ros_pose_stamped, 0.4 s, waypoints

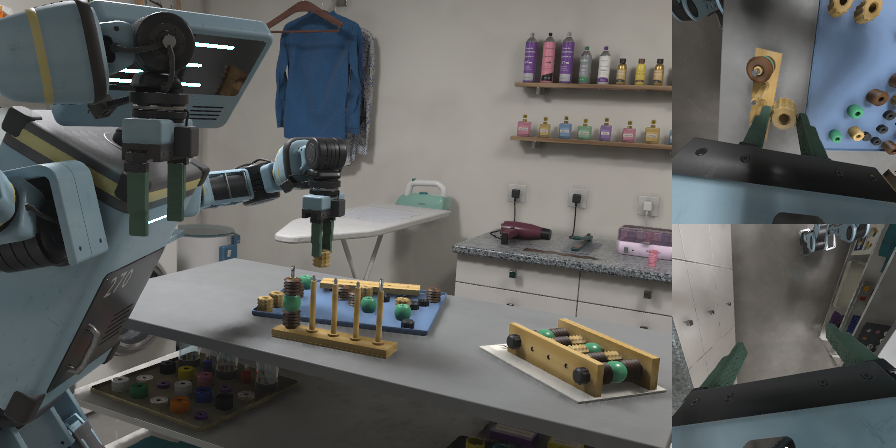R 308 -379 1193, 0 0 -100, 0 100 0, 110. L 401 342 1029, 0 0 -100, 32 95 0, 37. Base. Camera 644 -1252 1338, -13 98 -15, 99 14 4
right_pose: {position: {x: 0.3079, y: -0.3794, z: 1.1934}, orientation: {x: 0.000, y: -1.000, z: 0.000, w: 0.001}}
right_gripper: {position: 0.1100}
left_pose: {position: {x: 0.4011, y: 0.3416, z: 1.0292}, orientation: {x: 0.161, y: 0.987, z: 0.000, w: 0.000}}
left_gripper: {position: 0.0374}
base: {forward: 0.0000, left: 0.0000, turn_left: 0.000}

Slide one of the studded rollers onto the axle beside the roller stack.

right_pose: {position: {x: 0.3071, y: -0.3792, z: 1.1931}, orientation: {x: 0.000, y: -1.000, z: 0.000, w: 0.000}}
left_pose: {position: {x: 0.3939, y: 0.2921, z: 1.0492}, orientation: {x: 0.158, y: 0.987, z: -0.003, w: -0.002}}
left_gripper: {position: 0.0248}
base: {forward: 0.0005, left: -0.0002, turn_left: 0.000}
